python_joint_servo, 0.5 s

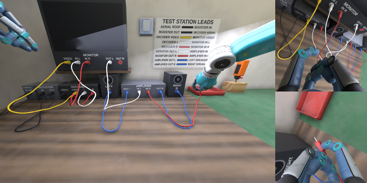R joints 89 56 -104 86 -125 52 91, 644 -337 897, 60 -22 -77, -72 27 -64, 0, tips 0 18 96, 9 0 122, 0 -16 67, -11 0 123. L joints 98 98 -85 129 -98 51 42, 468 320 1088, 63 -20 -75, 71 -23 66, 0, tips 0 -17 96, 15 0 123, 0 16 68, -15 0 123. Torso joints 426. Base. Head 0 20. Camera 170 0 1059, 94 0 -35, 0 -100 0
right.servo_j([1.556, 0.977, -1.824, 1.505, -2.181, 0.899, 1.588])
right.gripper.move(0.000)
right.move_thumb(0.000, 0.018, 0.096)
right.move_index(0.009, 0.000, 0.122)
right.move_middle(0.000, -0.016, 0.067)
right.move_ring(-0.011, 0.000, 0.123)
left.servo_j([1.713, 1.719, -1.486, 2.258, -1.705, 0.897, 0.739])
left.gripper.move(0.000)
left.move_thumb(0.000, -0.017, 0.096)
left.move_index(0.015, 0.000, 0.123)
left.move_middle(0.000, 0.016, 0.068)
left.move_ring(-0.015, 0.000, 0.123)
torso.move(0.426)
base.move(0.000, 0.000, 0.000)
head.move(0.002, 0.352)

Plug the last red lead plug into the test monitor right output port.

right.servo_j([1.657, 1.077, -1.722, 1.823, -2.171, 0.973, 1.686])
right.move_thumb(0.000, 0.024, 0.085)
right.move_index(-0.008, 0.000, 0.111)
right.move_middle(0.000, -0.017, 0.078)
right.move_ring(0.007, 0.000, 0.112)
left.servo_j([1.711, 1.719, -1.487, 2.259, -1.709, 0.895, 0.740])
left.move_thumb(0.000, -0.023, 0.085)
left.move_middle(0.000, 0.017, 0.077)
